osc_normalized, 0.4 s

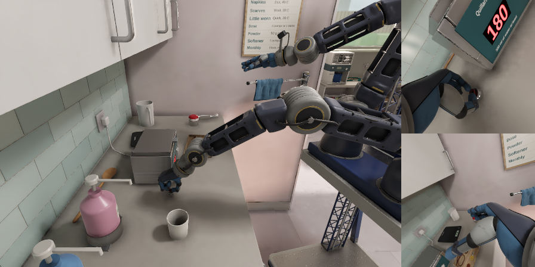R 525 -363 415, 93 -10 -36, -14 -99 -8, 81, tips 13 -10 103, 18 89 104, 3 90 105, -11 90 102. L 883 -144 21, 3 1 -100, -90 44 -2, 3, tips 15 -27 91, 15 -48 92, 5 -38 54, -8 -36 48. Camera 912 493 562, -20 -88 -44, -98 22 0

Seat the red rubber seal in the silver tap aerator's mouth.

[0.000, 0.000, 0.000, 0.000, 0.000, 0.000, -1.00, 0.000, 0.000, 0.000, 0.000, 0.000, 0.000, 0.000, 0.000, 0.000, 0.000, 0.000, 0.000, -0.003, -0.003, -0.010, 0.014, -0.022, 0.001, 1.00, 0.000, 0.000, 0.000, 0.000, 0.000, 0.000, 0.000, 0.000, 0.000, 0.000, 0.000, 0.000]
